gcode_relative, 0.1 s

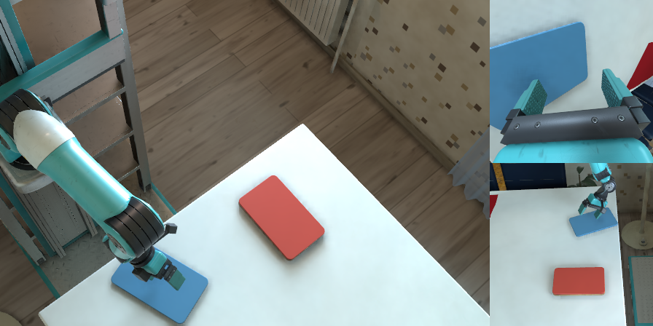R 582 -8 836, 55 21 -81, 76 28 59, 94. Camera 981 -214 2411, -30 33 -89, 64 77 7

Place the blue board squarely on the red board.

G91 G1 X-0.6 Y0.0 Z-6.0
